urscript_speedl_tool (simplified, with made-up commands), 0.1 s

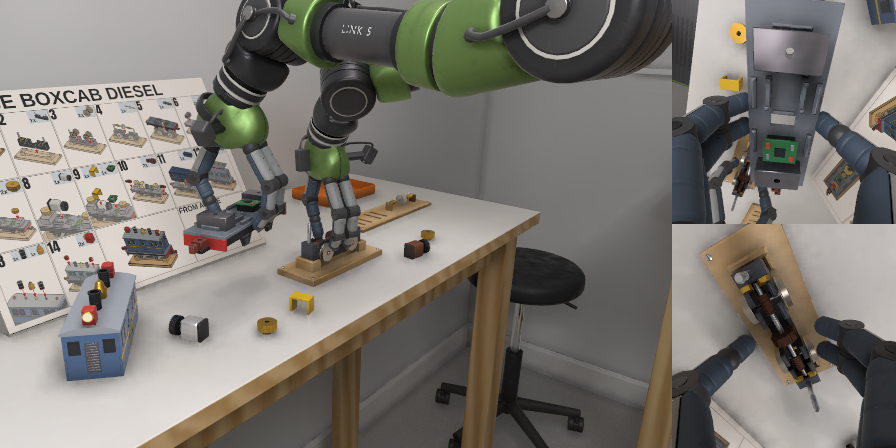R -6 300 862, 6 100 -5, 50 -7 -86, 51, tips 0 -34 146, 12 34 147, -12 35 146. L -119 227 722, 4 100 -1, -93 4 36, 49, tips 0 33 145, 12 -34 147, -12 -34 146. Base. Camera 351, 1 31 95, 100 -2 0

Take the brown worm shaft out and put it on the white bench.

right: speedl(in_tool([0.000, 0.000, 0.000, 0.00, 0.00, 0.00]), a=5)
right: rq_move(162)
right: set_thumb([0.000, 0.025, 0.001])
right: set_index([0.000, -0.015, 0.001])
right: set_middle([0.000, 0.000, 0.000])
left: speedl(in_tool([0.000, 0.000, 0.000, 0.00, 0.00, 0.00]), a=5)
left: rq_move(185)
left: set_thumb([0.000, 0.000, 0.000])
left: set_index([0.000, 0.000, 0.000])
left: set_middle([0.000, 0.000, 0.000])
set_base([0.000, 0.000, 0.00])
